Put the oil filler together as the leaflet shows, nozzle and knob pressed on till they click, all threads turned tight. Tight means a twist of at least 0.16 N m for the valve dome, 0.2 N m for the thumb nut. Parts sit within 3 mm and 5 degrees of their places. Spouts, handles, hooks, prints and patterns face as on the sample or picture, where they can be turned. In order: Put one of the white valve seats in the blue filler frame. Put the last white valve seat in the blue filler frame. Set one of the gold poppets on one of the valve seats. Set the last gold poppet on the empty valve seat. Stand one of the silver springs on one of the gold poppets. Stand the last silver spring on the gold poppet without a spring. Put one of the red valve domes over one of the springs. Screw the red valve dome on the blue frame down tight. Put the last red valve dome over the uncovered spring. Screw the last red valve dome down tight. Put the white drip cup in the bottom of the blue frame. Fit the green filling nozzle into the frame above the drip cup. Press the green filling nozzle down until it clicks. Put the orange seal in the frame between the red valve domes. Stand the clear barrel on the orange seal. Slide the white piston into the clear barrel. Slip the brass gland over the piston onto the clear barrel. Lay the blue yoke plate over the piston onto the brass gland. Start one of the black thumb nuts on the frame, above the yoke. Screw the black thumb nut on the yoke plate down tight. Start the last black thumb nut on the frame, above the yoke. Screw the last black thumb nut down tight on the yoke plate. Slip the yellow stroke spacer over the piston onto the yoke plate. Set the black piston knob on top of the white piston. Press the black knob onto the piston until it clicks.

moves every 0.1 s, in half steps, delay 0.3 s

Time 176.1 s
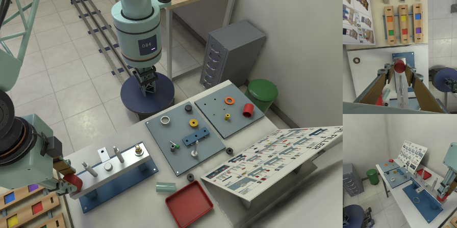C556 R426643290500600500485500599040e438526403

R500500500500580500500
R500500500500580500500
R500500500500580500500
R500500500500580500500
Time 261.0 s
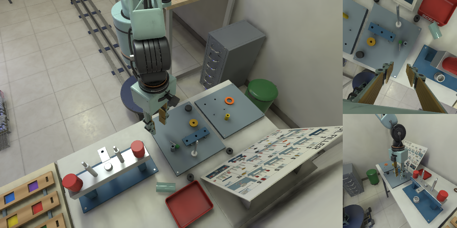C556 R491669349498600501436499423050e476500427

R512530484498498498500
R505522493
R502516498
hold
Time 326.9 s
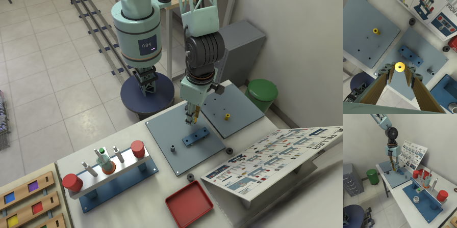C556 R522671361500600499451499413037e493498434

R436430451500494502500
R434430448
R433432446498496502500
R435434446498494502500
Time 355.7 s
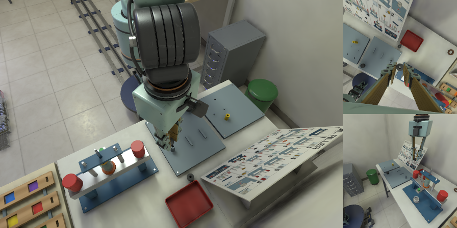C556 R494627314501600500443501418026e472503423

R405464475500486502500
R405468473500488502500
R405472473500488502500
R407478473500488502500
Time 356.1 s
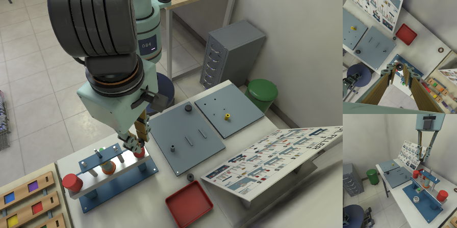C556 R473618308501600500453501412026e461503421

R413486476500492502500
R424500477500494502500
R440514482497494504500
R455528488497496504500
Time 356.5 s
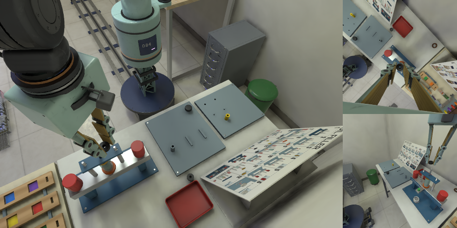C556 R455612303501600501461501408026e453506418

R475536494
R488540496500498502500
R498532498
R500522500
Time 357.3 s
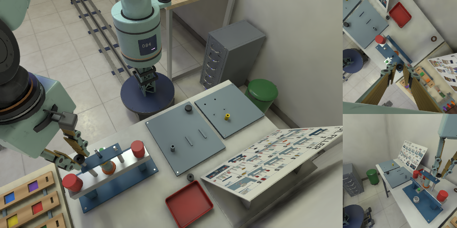C556 R439622298500600500466500406026e445512413

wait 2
R502502500
R502506498
R500510498
R500512500
R500512502
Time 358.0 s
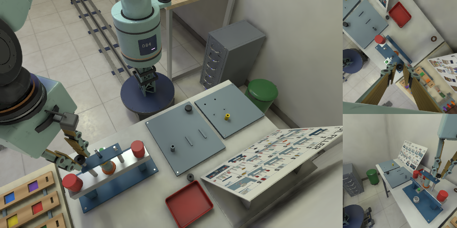C556 R440623298500600500466500406026e445512413

R500510500
R500510500
R500514500
R500514500
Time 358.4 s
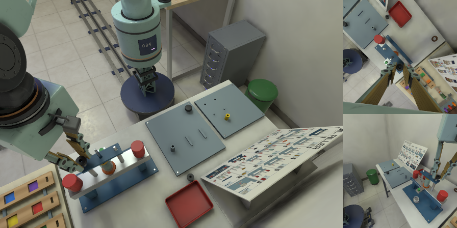C556 R440625298500600500466500406026e445512413

R500510500
R500510500
hold
hold
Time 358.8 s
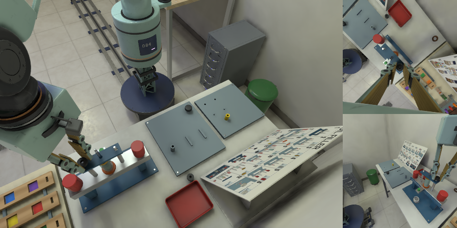C556 R440627298500600500466500406026e445513412

R500504502500534500490
R500504502500568500500
R500504502500578500500
R500504502500578500500
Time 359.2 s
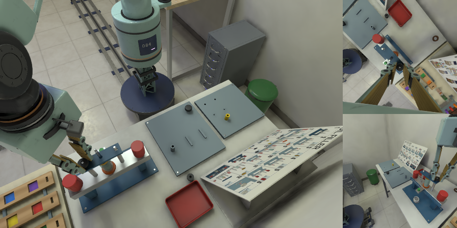C556 R440628298500600500463500407026e445513412

R500504502500580500500
R500504502500580500500
R500504502500580500500
R500504502500580500500
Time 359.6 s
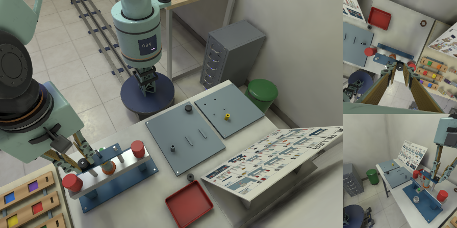C556 R440628298500600500417500444026e445513412

R500504502500580500500
R500504502500580500500
R500504502500580498500
R500504500500580498500
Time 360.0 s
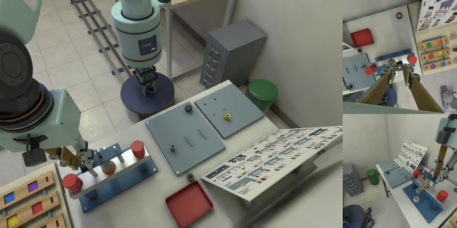C556 R440628298500600500400500502026e445513412

R500504500500580500500
R500504500500578500500
R500504502500580498500
R500504502500580498500
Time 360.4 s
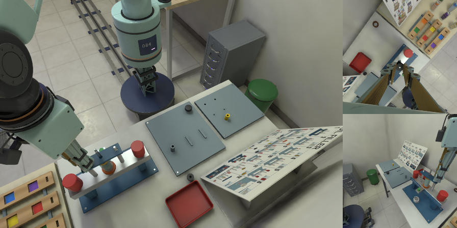C556 R440628298500600500419500559026e445513412

R500504500500580500500
R500504500500580500500
R500504500500578498500
R500504500500578498500
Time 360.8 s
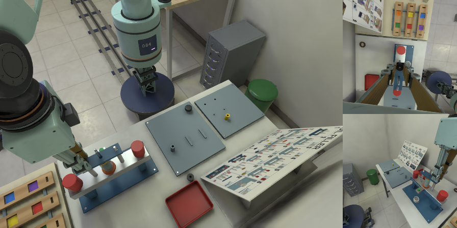C556 R440628298500600500468500595026e445513412

R500504500500580500500
R500504500500580500500
R500504500500580500500
R500504500500580500500
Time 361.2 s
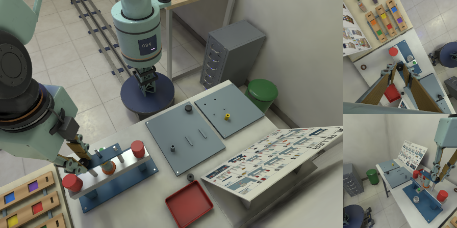C556 R440628298500600500527500596026e445513412

R500504500500580500500
R500504500500580498500
R500504500500580500500
R500504500500560500500
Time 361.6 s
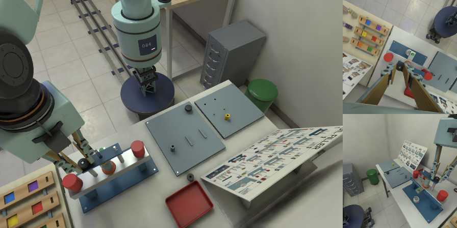C556 R440628298500600500577500563026e445513412

R500504500500530498500
hold
hold
R500504500500500500510
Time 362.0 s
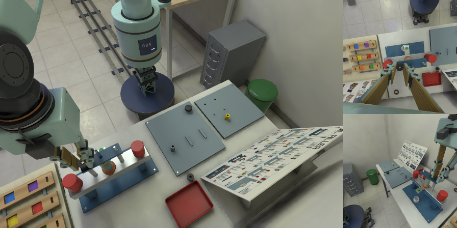C556 R440628298500600500598500521026e445513412

R500504500500500500507
hold
hold
R500498500500494500500
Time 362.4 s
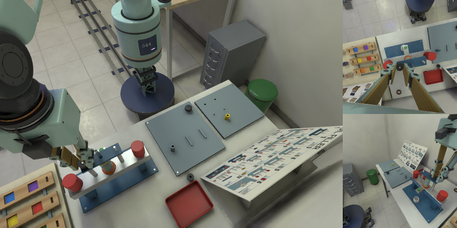C556 R440628298500600500598500517028e445513412

R500500500500466500500
R500500500500434500500
R500500500500422500500
R500500500500420500500
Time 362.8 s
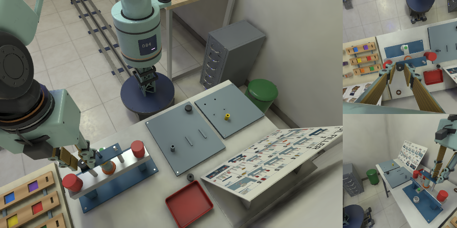C556 R440629298500600500598500519033e445513412

R500500500500418500500
R500500500500420500500
R500500500500420500500
R500500500500420500500
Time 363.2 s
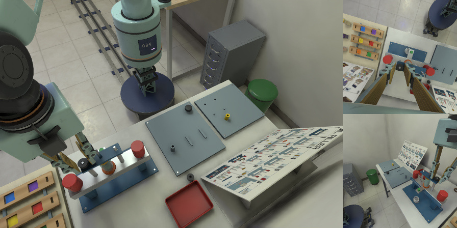C556 R440629298500600500568500574033e445513412

R500500500500420500500
R500500500500420500500
R500500500500420500500
R500500500500420500500
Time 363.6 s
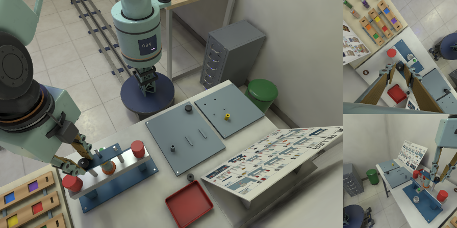C556 R440629298500600500512500599033e445513412

R500500500500420500500
R500500500500420500500
R500500500500420500500
R500500500500420500500
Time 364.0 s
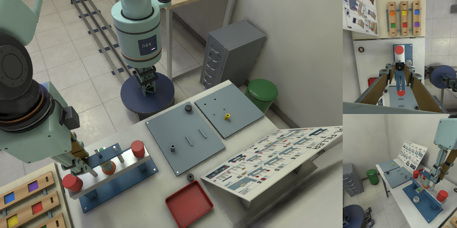C556 R440628298500600500452500588033e445513412

R500502500500420500500
R500500500500420500500
R500500500500420500500
R500500500498420500500
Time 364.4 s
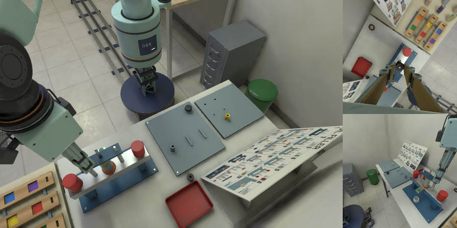C556 R440628298500600500413500550033e445513412

R500500500498420500500
R500500502500420500500
R500500500500420500500
R500500500500420500500
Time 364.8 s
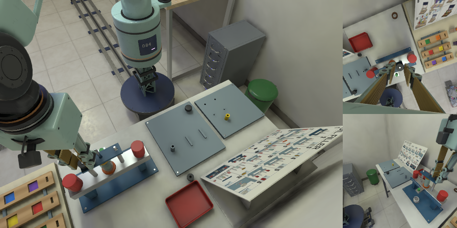C556 R440629298501600500402501482033e445513412

R500500500500420502500
R500500500500420502500
R500500500500422500500
R500500500500420500500
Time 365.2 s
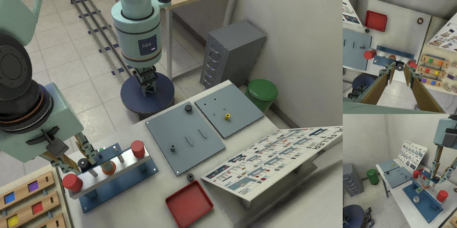C556 R440628298501600500431500428033e445513412

R500500500500420500500
R502500500500420500500
R500500500500420500500
R500500500500420500500
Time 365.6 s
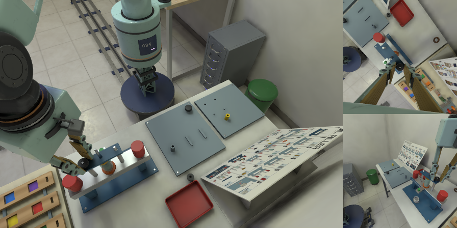C556 R440629298500600500485500401033e445513412

R500500500500420500500
R500500500500420500500
R500500500500420500500
R500500500500420500500
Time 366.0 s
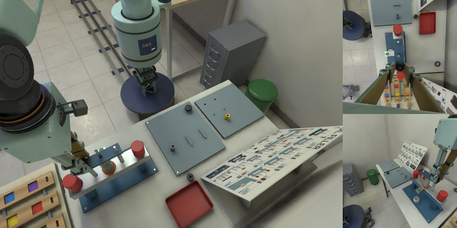C556 R440629298500600500539500408033e445513412

R500500500500420500500
R500500500500440498500
R500500500500472498500
hold
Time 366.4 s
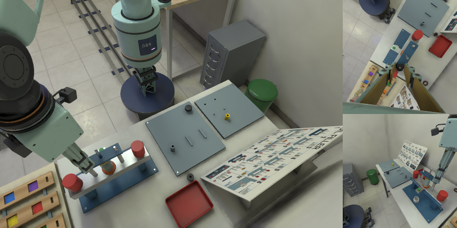C556 R440629298500600500589500454033e445513412

hold
R500500500500502500485
hold
hold
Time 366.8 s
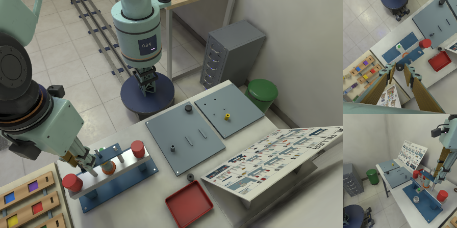C556 R440629298501600500596499473033e445513412

hold
hold
hold
R500500500500504500500
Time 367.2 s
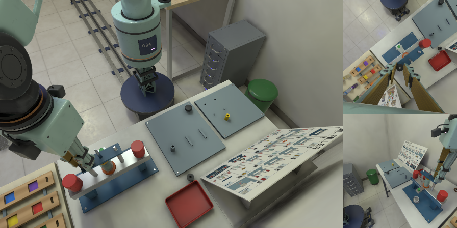C556 R440629298501600500596499473026e445513412

R500500500500534500500
R500500500500566500500
R500500500500578500500
R500500500500580500500
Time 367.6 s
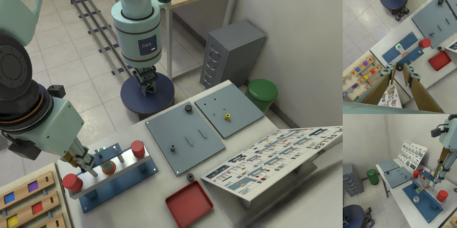C556 R440629298501600500595499468026e445513412

R500500500500580500500
R500500500500580500500
R500500500502580500500
R500500500502580500500
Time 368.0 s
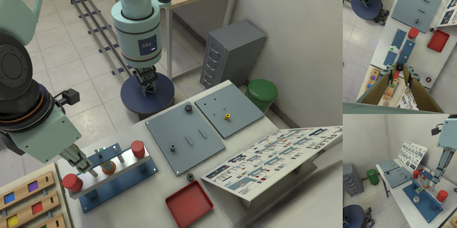C556 R440629298501600500566499425026e445513412

R500500500500580500500
R498500500500582500500
R498500502502580500500
R500500502502580500500
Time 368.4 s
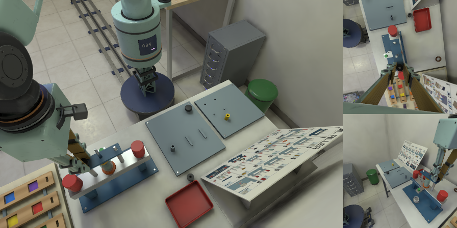C556 R440629298501600500510500401026e445513412

R500500502502580500500
R500500502502580500500
R500500502502580500500
R500500502500580500500
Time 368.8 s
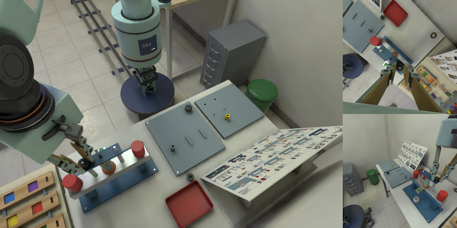C556 R440629298500600499444500417026e445513412

R500500502500582498500
R500500502502580498500
R500500502502580500500
R500500502502580500500
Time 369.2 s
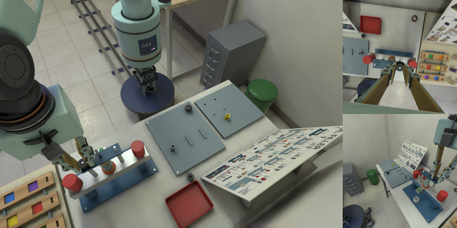C556 R440629298500600499406500466026e445513412

R500500502500580498500
R500502502500580500500
R500502502500580500500
R502502502500580498500
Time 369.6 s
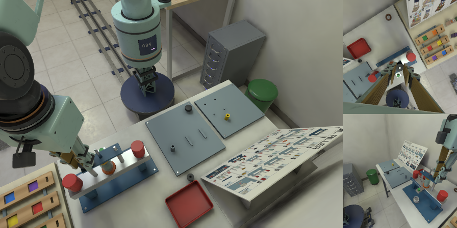C556 R440629298500600500404500527026e445513412

R500502502500580498500
R500502502500580498500
R502502502500580498500
R502502502500580498500
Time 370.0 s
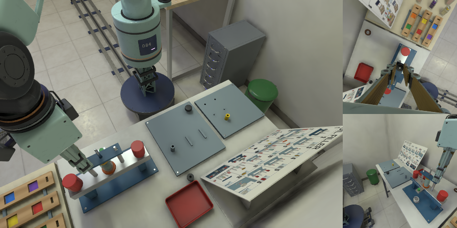C556 R440629298500600500438500578026e445513412

R502502502500580500500
R502502500500582500500
R502502500500582498500
R500502500500580498500
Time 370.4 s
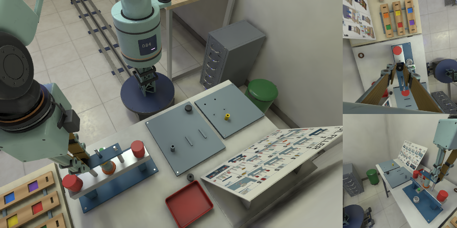C556 R439629298500600499495501600026e445513412

R500502500500580500500
R502502500502580500500
R502502500500580498500
R500502500500580498500
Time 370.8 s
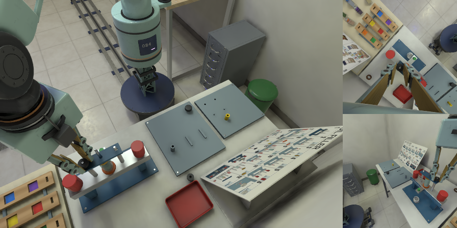C556 R440629298500600500555500584026e445513412

R500502500500580498500
R500502500500562500500
R500502500500528500500
hold
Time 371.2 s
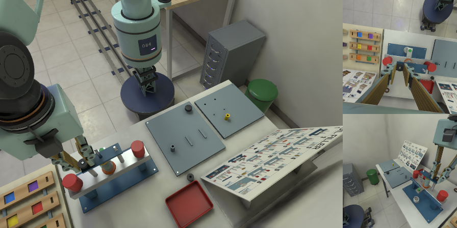C556 R440629298500600500590500543026e445513412

hold
R500502500500500500510
R500502500500500500507
hold
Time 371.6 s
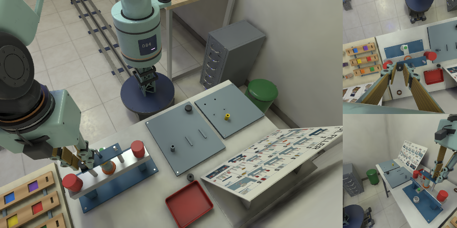C556 R440629298500600500599500516026e445513412

hold
R500498500500494500500
R500498500500466500500
R500500500500434500500
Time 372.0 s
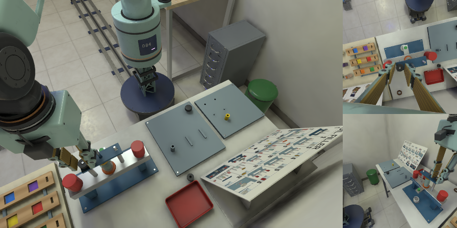C556 R440629298500600500599500516033e445513412

R500500500500420500500
R500500500500420500500
R500500500500420500500
R500500500500420500500
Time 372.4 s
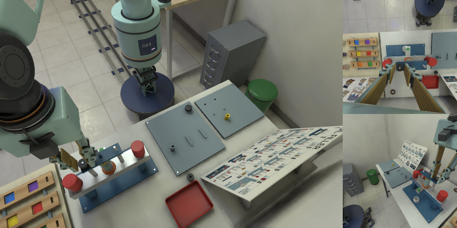C556 R440629298500600500588500548033e445513412

R500500500500418500500
R500500500500420500500
R500500500500420500500
R500500500500420500500
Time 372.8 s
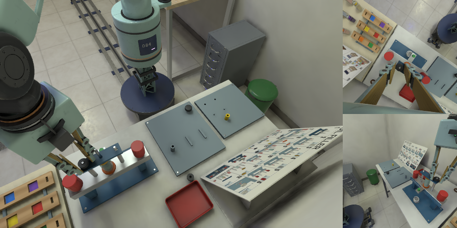C556 R440629298500600500543500590033e445513412

R500500500500420500500
R500500500500420500500
R500500500500420500500
R500500500500420500500
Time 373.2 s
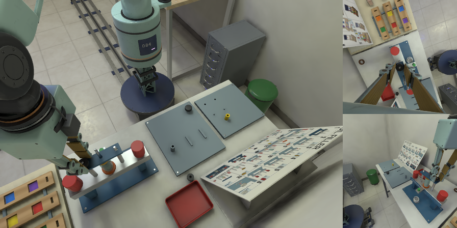C556 R440629298500600500482500598033e445513412

R500500500500420500500
R500500500500420500500
R500500500500420500500
R500502500500420500500
